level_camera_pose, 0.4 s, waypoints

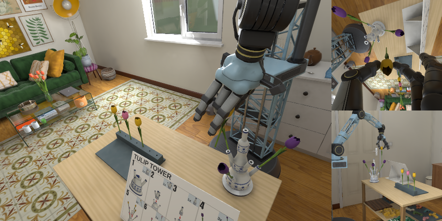R 155 310 458, -10 96 25, -84 6 -54, 29, tips 0 -27 175, 30 94 176, 0 25 178, -30 95 177. Base. Camera 776, -6 54 84, 99 11 0
R539578364490596525416506446029t500500500i500500500m500500500r500500500 B500500500

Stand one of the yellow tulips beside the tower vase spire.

R559573349489594533416508447014t500514496i500501500m500477492
